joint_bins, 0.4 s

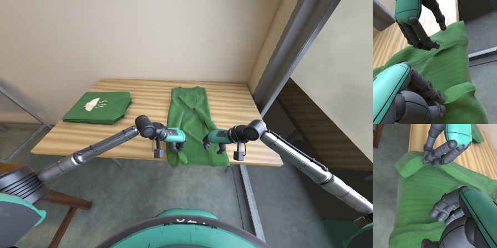R joints 23 47 -40 115 60 -61 -22, 396 -102 852, 0 -1 -100, 43 90 -1, 38, tips 15 21 124, 21 73 126, 4 73 125, -13 73 121, -27 76 109. L joints 33 45 -54 114 57 -58 -13, 393 57 851, 0 1 -100, -42 91 1, 0, tips 15 -36 125, 22 -50 126, 4 -48 126, -12 -47 122, -28 -49 109. Torso joints 311. Base. Head 3 46. Camera 107 4 1364, 65 4 -76, 5 -100 0

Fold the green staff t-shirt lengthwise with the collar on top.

128 128 128 126 129 129 126 99 128 128 128 128 128 128 128 128 128 128 128 128 128 128 128 128 128 128 128 128 128 128 0 128 128 128 128 128 128 128 128 128 128 128 128 128 128 128 128 128 128 128 128 128
